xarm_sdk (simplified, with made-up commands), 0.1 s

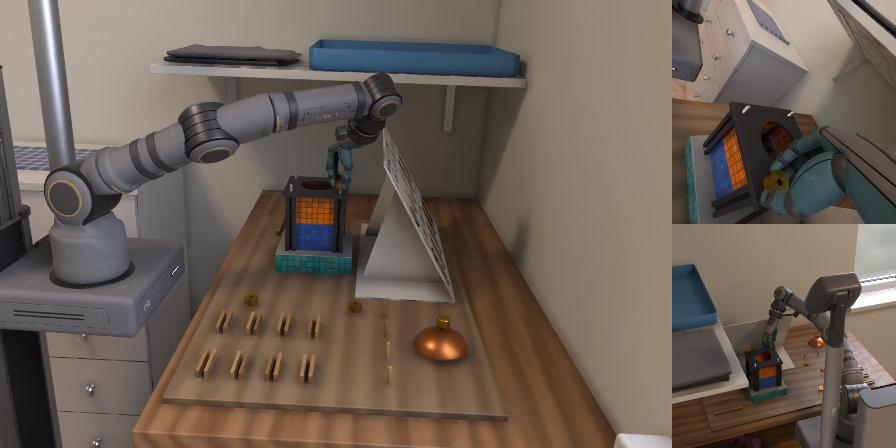R 508 183 1004, 0 0 -100, -58 81 0, 18, tips 14 24 105, 20 54 106, 5 55 105. Base. Camera 579 -1007 1344, -6 94 -34, 100 8 3
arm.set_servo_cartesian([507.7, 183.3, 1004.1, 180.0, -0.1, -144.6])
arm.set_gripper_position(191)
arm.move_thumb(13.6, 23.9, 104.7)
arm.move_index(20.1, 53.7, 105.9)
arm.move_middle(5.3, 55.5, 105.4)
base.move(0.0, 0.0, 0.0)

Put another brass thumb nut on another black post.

arm.set_servo_cartesian([507.9, 183.0, 1003.8, 180.0, -0.1, -144.6])
arm.set_gripper_position(34)
arm.move_thumb(14.7, 32.2, 102.6)
arm.move_index(19.2, 48.4, 104.5)
arm.move_middle(5.3, 50.6, 103.3)
base.move(0.1, -0.1, 0.0)
